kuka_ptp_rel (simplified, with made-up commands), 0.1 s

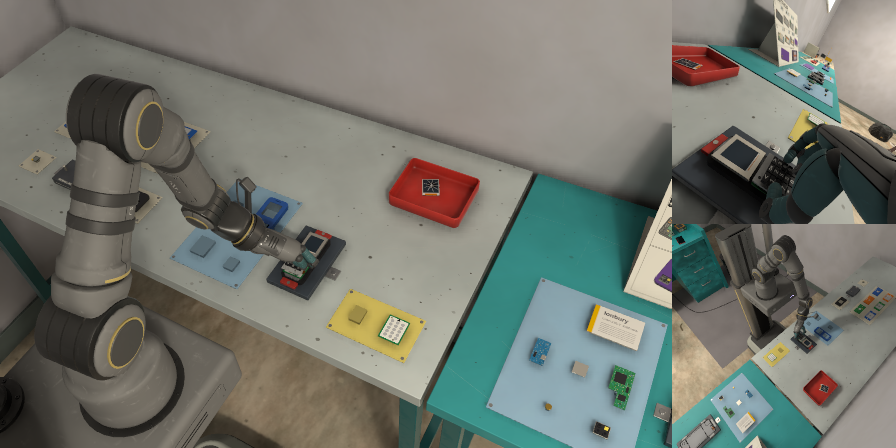R joints -6 33 6 131 96 -44 5, 415 -49 36, 33 -1 -94, -1 -100 1, 17, tips 14 18 91, 14 59 92, 5 37 59. Torso joints 574. Base. Camera -122 -498 962, 53 36 -77, 49 -87 -7

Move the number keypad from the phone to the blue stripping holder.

PTP_REL {A1 0.14, A2 -0.73, A3 0.14, A4 0.21, A5 0.56, A6 -0.08, A7 -0.75}
GRIP(2.2)
